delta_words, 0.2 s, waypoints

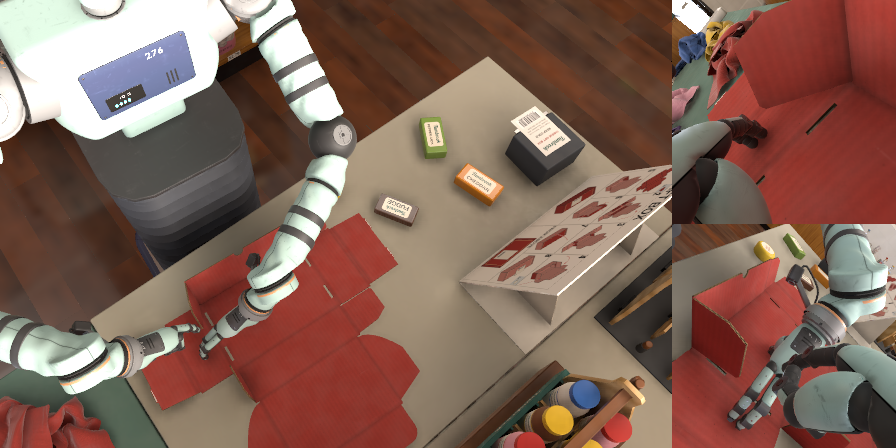R -283 1017 248, 2 100 1, 87 -2 50, 0, tips 28 66 79, 24 92 102, 5 33 54. L -191 1126 307, -1 100 -2, 81 2 58, 81, tips 13 31 89, 18 -110 90, 4 -111 90. Base. Camera 1123, 1 90 44, 100 -1 0

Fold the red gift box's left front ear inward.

R right 6 down 2 ccw 2 tipleft 1t500500500i500500500m500500500 L right 2 down 12 away 2 tipaway 1t500496504i500500500m500511506 B500500500
